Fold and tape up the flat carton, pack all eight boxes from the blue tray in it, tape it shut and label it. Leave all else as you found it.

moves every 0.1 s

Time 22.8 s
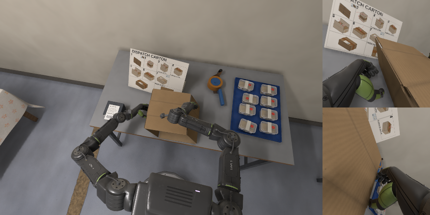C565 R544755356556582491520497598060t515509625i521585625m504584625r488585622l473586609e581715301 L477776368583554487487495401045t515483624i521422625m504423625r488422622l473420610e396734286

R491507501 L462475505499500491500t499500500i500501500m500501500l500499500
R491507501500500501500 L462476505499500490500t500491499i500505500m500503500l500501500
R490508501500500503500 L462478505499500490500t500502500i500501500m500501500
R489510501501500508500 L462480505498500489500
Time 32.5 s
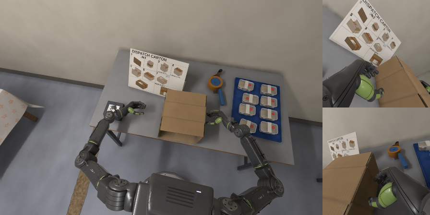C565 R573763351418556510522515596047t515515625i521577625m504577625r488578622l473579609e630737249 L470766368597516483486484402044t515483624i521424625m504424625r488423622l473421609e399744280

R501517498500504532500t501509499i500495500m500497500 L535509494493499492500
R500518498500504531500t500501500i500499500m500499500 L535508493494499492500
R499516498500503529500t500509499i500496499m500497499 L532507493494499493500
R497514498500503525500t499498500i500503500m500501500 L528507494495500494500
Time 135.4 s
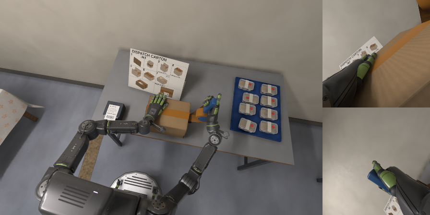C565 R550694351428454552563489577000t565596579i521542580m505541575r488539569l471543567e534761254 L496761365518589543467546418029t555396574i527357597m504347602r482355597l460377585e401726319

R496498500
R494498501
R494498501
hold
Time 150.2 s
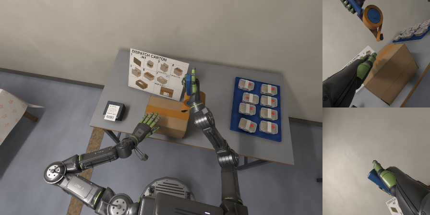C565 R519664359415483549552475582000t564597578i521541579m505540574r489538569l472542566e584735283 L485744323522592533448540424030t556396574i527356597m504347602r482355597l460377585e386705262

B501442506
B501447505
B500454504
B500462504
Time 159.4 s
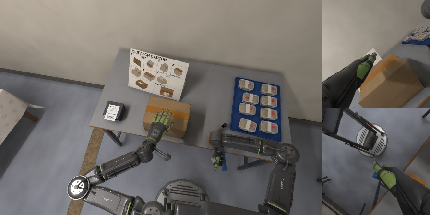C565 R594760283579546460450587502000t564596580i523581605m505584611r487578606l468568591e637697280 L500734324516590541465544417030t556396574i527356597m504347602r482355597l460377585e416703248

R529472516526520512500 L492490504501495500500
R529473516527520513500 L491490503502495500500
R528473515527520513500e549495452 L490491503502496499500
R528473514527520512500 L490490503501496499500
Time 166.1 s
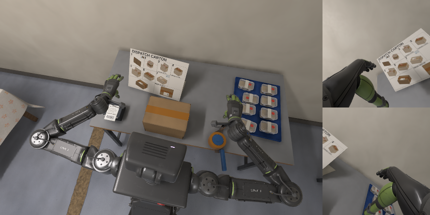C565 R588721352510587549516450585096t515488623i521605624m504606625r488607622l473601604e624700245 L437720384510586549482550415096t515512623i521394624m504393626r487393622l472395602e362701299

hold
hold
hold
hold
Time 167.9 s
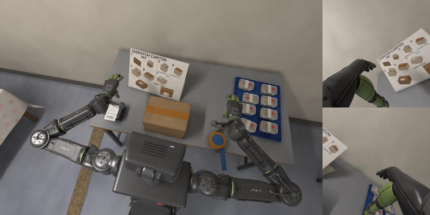C565 R588721352510587549516450585096t515488623i521605624m504606625r488607622l473601604e624700245 L437720384510586549482550415096t515512623i521394624m504393626r487393622l472395602e362701300

hold
Re500499500 Le501506501
hold
Le502508501
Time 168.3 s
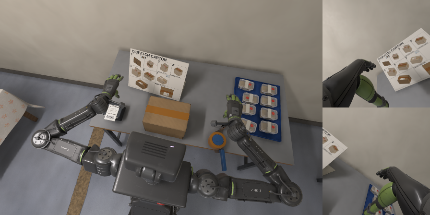C565 R588721352510587549516450585096t515488623i521605624m504606625r488607622l473601604e624700245 L437720384510586549483550415096t515512623i521394624m504393626r487393622l472395602e362703300

hold
Re500500500 Le501508502
hold
Re500498500 Le502511503
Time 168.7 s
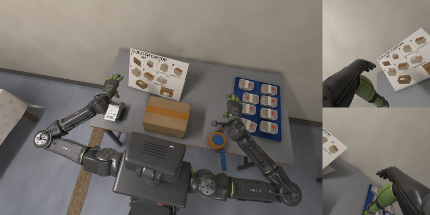C565 R588721352510587549516450585096t515488623i521605624m504606625r488607622l473601604e624700245 L437720384510586549483550415096t515512623i521394624m504393626r487393622l472395602e362706300

L501498500e504515505
Le503517504
Le505519505
Le505523505
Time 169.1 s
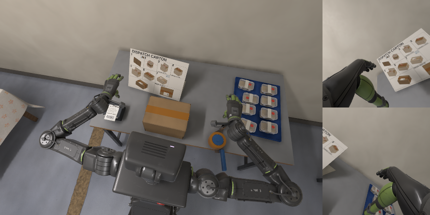C565 R588721352510587549516450585096t515488623i521605624m504606625r488607622l473601604e624700245 L437720384510586549483550415096t515512623i521394624m504393626r487393622l472395602e364714302

hold
hold
L500499499
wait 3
Re500500500
Re500500500
Re501500500
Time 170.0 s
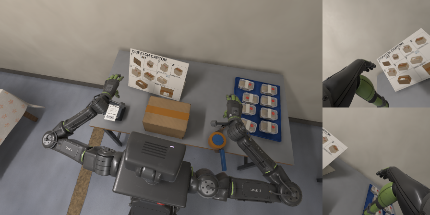C565 R588721352510587549516450585096t515488623i521605624m504606625r488607622l473601604e624700245 L437720384510586549483550415096t515512623i521394624m504393626r487393622l472395602e365717303

Re501500500
Re501500500
Re501500500
Re500501501 Le502503500
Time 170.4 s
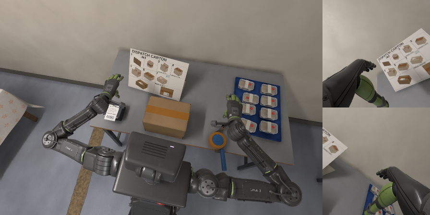C565 R588721352510587549516450585096t515488623i521605624m504606625r488607622l473601604e624700245 L437720384510586549483550415096t515512623i521394624m504393626r487393622l472395602e365717303

Re501501500
Re501500500
Re501500500
Re501500500
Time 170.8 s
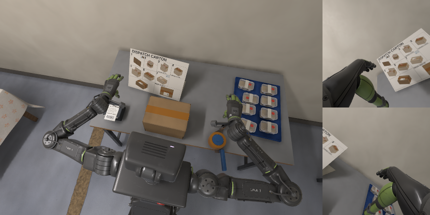C565 R588721352510587549516450585096t515488623i521605624m504606625r488607622l473601604e624700245 L437720384510586549483550415096t515512623i521394624m504393626r487393622l472395602e365718303

R499499500e501500501
Re501500501
Re501500500
Re501500500
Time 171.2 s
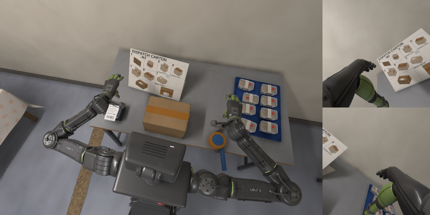C565 R588721352510587549516450585096t515488623i521605624m504606625r488607622l473601604e624700245 L437720384510586549483550415096t515512623i521394624m504393626r487393622l472395602e365718303

R499499499500500501500t500504501i500496501m500495500r500495500l499495503e500500499 L500500499499501499500t500492501i500506501m500505499r500505500l500504502
R494504495498499510500t500512501i500488501m500488500r500488500l499489505e499501493 L503505494494502491500t500483501i500516501m500513499r500512500l501509505
R488511491496497522500t500516501i500487501m500488500r500488500l500489505 L506510489488503481500t500484501m500512500e491484481
R485514489496497528500t500513500i500489500m500488500r500489500l500488502 L508513487485504476500t500487500i500511500m500513500r500511500l500506503e493494480
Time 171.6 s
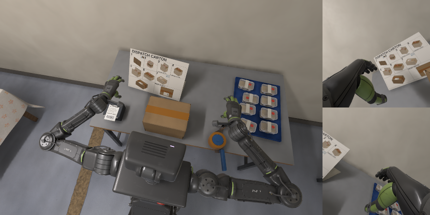C565 R585724351495589546522456587081t515499624i521594626m504596625r488596622l472591609e624701243 L439723381523588541487544411076t515497624i521409625m504404625r487403622l472403606e363714299

R485514488496497529500t500512500i500490500m500488500r500488500l500488500 L509514486484504475500t500487500i500512500m500513500r500511500l500508503e499516485
R484515488495497530500t500513500i500490500m500488500r500488500l500490500 L509515487483504475500t500486500i500512500m500512500r500511500l500510503
R483517489495497532500t500513500i500489500m500488500r500488500l500496500 L509516486483505473500t500488500i500511500m500512500r500511500l500510502
R482519489495497533500t500511500i500489500m500488500r500488500l500496500 L509518486482505472500t500497500i500505500m500512500r500512500l500513500
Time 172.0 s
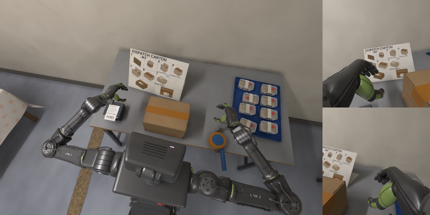C565 R576730346454580539534475591052t515514624i521581626m504581625r488582622l473578609e622703235 L444729374558580516494524403046t515482624i521422625m504419625r487417622l472414609e364726293

R482519488495496534500t500501500i500499500m500499500r500494500l500500499 L510520485481505472500t500499500i500505500m500505500r500510500l500511500
R482520487494496534500t501514498i500492499m500496499r500495500l500497500 L511519485482505472500t500499500i500504500m500504500r500505500l500503500
R482521488494497533500t499500500i500498500m500499500 L511520485482504472500t500497500i500503500r500503500l500503500
R481521488495497533500t501515497i500489498m500493499 L511521485481504472500t500494499i500504499
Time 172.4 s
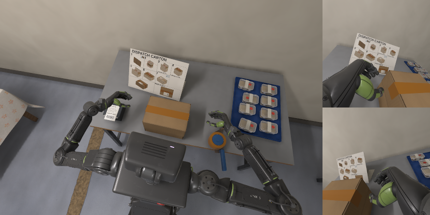C565 R567738340419550530535501593034t516525624i521573625m504575625r488574622l472575609e621703231 L450737367587549493492499400038t515480624i521428625m504427625r487426622l472423610e370743285

R479521488495497534500t499497501i500499500m500498500 L512521484481505471500t500499500i500501500l500501500
R476524489495496536500m500498500 L514522485483505473500i500499500l500501500
R472529492495497536500 L517525488485504477500
R470532499496497531500t500497500 L521529493489503483500i500499500e528522490
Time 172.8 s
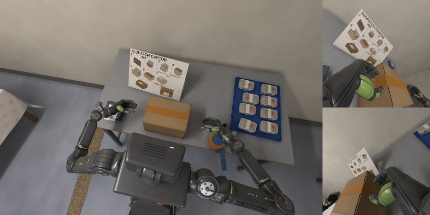C565 R558746336404515525528522593034t515523625i521572625m504572625r488573622l472575609e621715232 L456746360597508478481478404036t515479624i521428625m505427625r487427622l472425609e380761279

R472536512e505520538 L525531500494502492500e529510495
R468545520503498511500 L527531505e530503498
R460552525e482584529 L525523504e525499499
R452555528e480592533 L521512500e519494497
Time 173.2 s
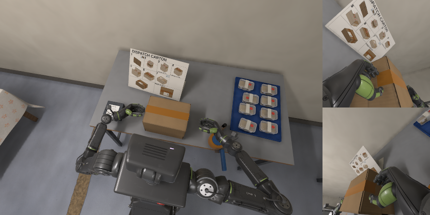C565 R556747335404511525527526593035t515522624i521572625m504572625r488573622l472575609e621716232 L467758361597499477477475406036t515479624i521428625m505427625r487427622l472425609e388769279

R444555529e476600535 L518504497e515491496
R440554530e471609534 L513500497e513489495
R439554530e470611534 L506499499e511487495
Re470611534 Le509486494
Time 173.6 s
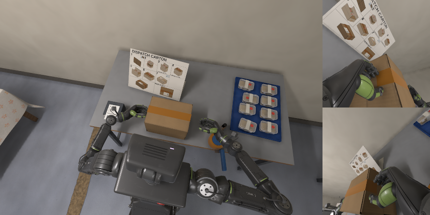C565 R556747335404511525527526593035t515522624i521572625m504572625r488573622l472575609e621716232 L473759360597500477477475406036t515479624i521428625m505427625r487427622l472425609e390770280

Re470611534 L500499501500500500500e509486494
Re470611534 Le509486494
Re470611534 Le509486494
Re470611534 L500500500e509486494
Re470611534 Le509486494
R500499500500500500500 L499499500500500500500
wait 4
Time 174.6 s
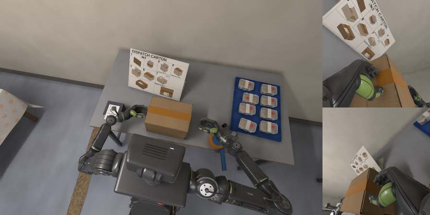C565 R557747335404511525527526593035t515522624i521572625m504572625r488573622l472575609e621716232 L473759360597500477478475406036t515479624i521428625m505427625r487427622l472425609e390770280

R501500505492500502500
R502499510483500504500
R501499512479500505500 L500500501
R501499512479500505500
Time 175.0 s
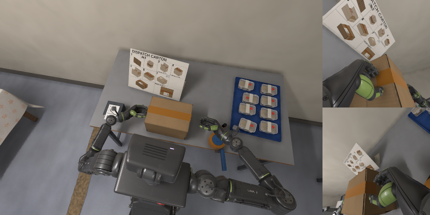C565 R557747338403511522525545586035t515522624i521572625m504572625r488573622l472575609e623710238 L473759360597500477478475406036t515479624i521428625m505427625r487427622l472425609e390770280

R502500512480500504500
R503500511481500504500
R502499507488501503500
hold
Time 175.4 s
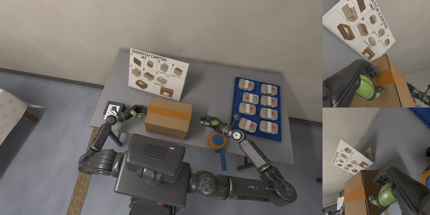C565 R558747342403511520522566572035t515522624i521572625m504572625r488573622l472575609e624708245 L473759360597500477478475406036t515479624i521428625m505427625r487427622l472425609e390770280

hold
hold
R499499500
hold
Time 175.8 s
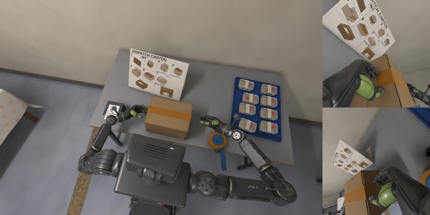C565 R558747342403511520522567571035t515522624i521572625m504572625r488573622l472575609e624708245 L473759360597500477478475406036t515479624i521428625m505427625r487427622l472425609e390770280

hold
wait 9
Re500501500
hold
Re499500501
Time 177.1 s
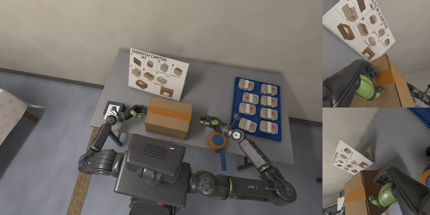C565 R558747343403511520522566571035t515522624i521572625m504572625r488573622l472575609e624708245 L473759360597500477478475406036t515479624i521428625m505427625r487427622l472425609e390770280

Re500500501
Re500500500
Re500500501
R499499499500499499500e500500500
Re500500501
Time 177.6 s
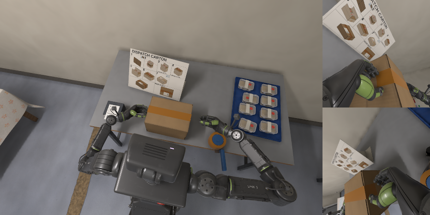C565 R558747342403511519522566572035t515522624i521572625m504572625r488573622l472575609e624708245 L473759360597500477478475406036t515479624i521428625m505427625r487427622l472425609e390770280

Re500500501
Re500500500
Re500500501
Re500500501
Re500500501
Re500501501
R499499500e500501501
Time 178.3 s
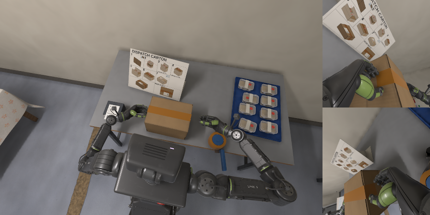C565 R558747342402511519522566572035t515522624i521572625m504572625r488573622l472575609e624708245 L473759360597500477478475406036t515479624i521428625m505427625r487427622l472425609e390770280

Re497533493
R499499500e495543491
Re493556489
Re498527493
Re498523494
Re498522495
Re498522495
Re498522495
Re498522495
Re498522495
Re498522495
Re498522495
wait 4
R499499500499500500500
hold
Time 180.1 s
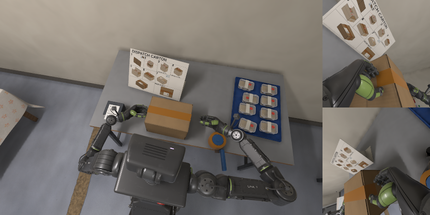C565 R558747342402512519522567571035t515522624i521572625m504572625r488573622l472575609e624708245 L473759360597500477478475406036t515479624i521428625m505427625r487427622l472425609e390770280

R499499500
R498499500
R498499500499499501500
R498499500
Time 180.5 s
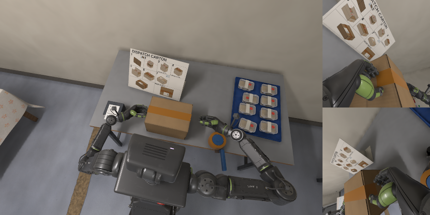C565 R558747342402511518521568571035t515522624i521572625m504572625r488573622l472575609e624708246 L473759360597500477478475406036t515479624i521428625m505427625r487427622l472425609e390770280

R498499500499499501500
R497499500498500501500
R497499500498500501500e500502503
R497499500498499501500e500502503
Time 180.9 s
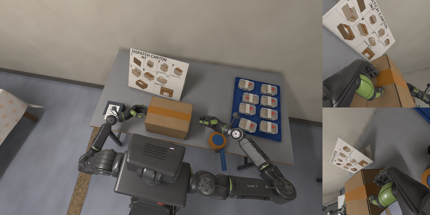C565 R557747343402510517519569569035t515522624i521572625m504572625r488573622l472575609e624708246 L473759360597500477478475406036t515479624i521428625m505427625r487427622l472425609e390771280

R497499500e500501503
R497499500498500501500
R497499500498500501500
R497499500498499502500
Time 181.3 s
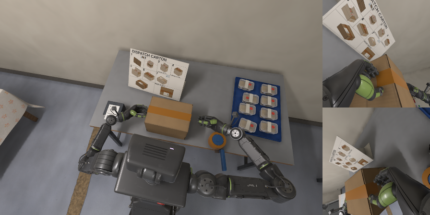C565 R556746343402509516518572567035t515522624i521572625m504572625r488573622l472575609e624708248 L473759360597500477478475406036t515479624i521428625m505427625r487427622l472425609e389771280

R497499500498499502500
R498500499498500502500
R499499499498500502500
R499499499498500502500
